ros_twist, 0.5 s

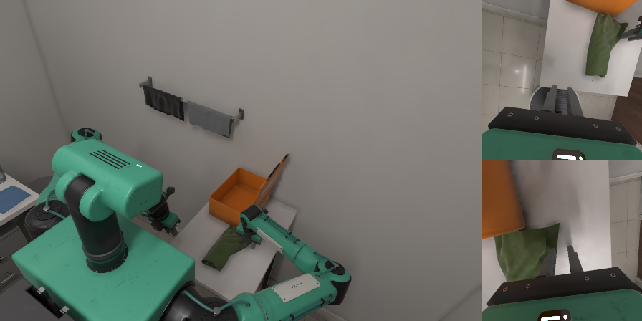R 586 -128 26, 13 -3 -99, 1 -100 3, 24. L 376 121 163, 24 -13 -96, 0 -99 14, 20. Base. Camera -138 -368 1063, 72 33 -61, 49 -87 10

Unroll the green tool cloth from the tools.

right_twist: {linear: {x: -0.003, y: 0.041, z: -0.011}, angular: {x: 0.06, y: 0.15, z: 0.00}}
right_gripper: {position: 0.024}
left_twist: {linear: {x: 0.000, y: 0.001, z: 0.000}, angular: {x: 0.00, y: 0.00, z: 0.00}}
left_gripper: {position: 0.020}
cmd_vel: {linear: {x: 0.000, y: 0.000}, angular: {z: 0.000}}
